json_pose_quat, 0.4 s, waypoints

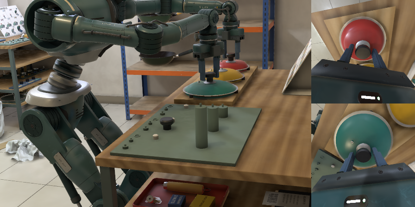R 461 134 81, 1 0 -100, 57 82 0, 54. L 458 524 81, 1 -1 -100, 93 -36 1, 54. Base. Camera 881 -1473 461, -35 89 -28, 93 35 -6
{"right": {"position": [0.461, 0.134, 0.081], "rotation": [0.004, 0.298, 0.955, 0.000], "gripper": 0.054}, "left": {"position": [0.458, 0.524, 0.081], "rotation": [0.006, 0.826, 0.564, 0.001], "gripper": 0.054}, "base": [0.000, 0.000, 0.000]}

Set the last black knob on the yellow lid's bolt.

{"right": {"position": [0.461, 0.130, 0.110], "rotation": [0.006, 0.297, 0.955, -0.001]}, "left": {"position": [0.457, 0.513, 0.115], "rotation": [0.007, 0.825, 0.565, 0.002]}}
